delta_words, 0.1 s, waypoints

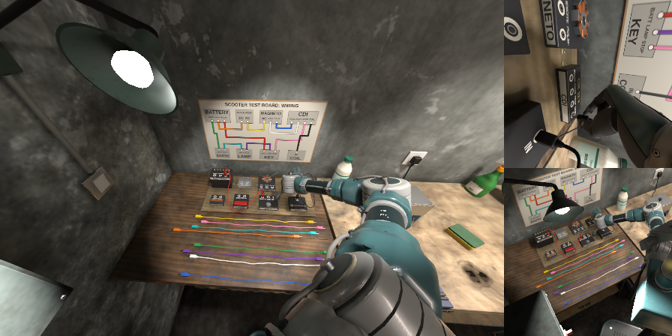R 261 643 618, 73 64 23, -30 1 95, 1, tips 17 35 124, 16 56 126, 6 45 63, -10 43 56, -22 42 51. Base. Camera 717, 0 66 75, 100 0 0

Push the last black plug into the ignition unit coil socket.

R left 2 up 2 away 3 tipaway 0 close 1t504518494i503482493m500500500r501500500l500500500 B500500500
